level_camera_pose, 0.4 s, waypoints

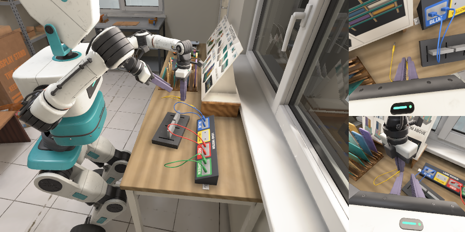R -31 479 849, 71 66 24, 31 1 -95, 26. L 45 575 909, 1 100 -7, -31 -7 -95, 7. Base. Camera 657, 0 61 79, 100 0 0
R492620462571566524531501405026 L511644477501600493469493405007 B500500500

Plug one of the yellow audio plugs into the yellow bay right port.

R494624469574562524531500405026 L509643477496600495496495400000
